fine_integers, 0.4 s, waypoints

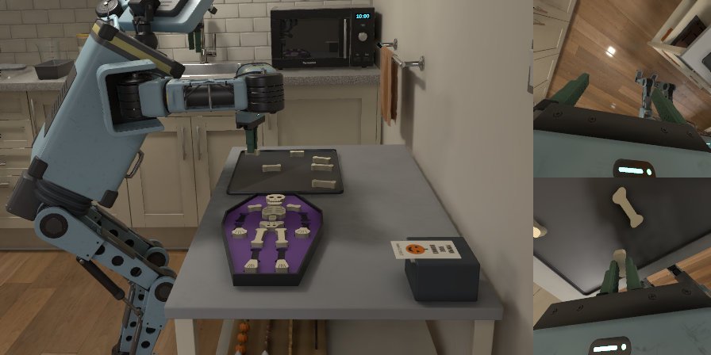R 423 -104 62, 0 0 -100, -66 -75 0, 13. L 377 441 321, 0 0 -100, 0 -100 0, 110. Base. Camera -89 -1840 555, 29 91 -31, 95 -31 -3
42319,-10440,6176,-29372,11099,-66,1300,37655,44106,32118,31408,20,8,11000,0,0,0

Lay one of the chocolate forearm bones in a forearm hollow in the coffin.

38134,-24908,6974,-27201,15723,-18,907,37649,44060,32144,31420,18,10,11000,-1,-26,-2
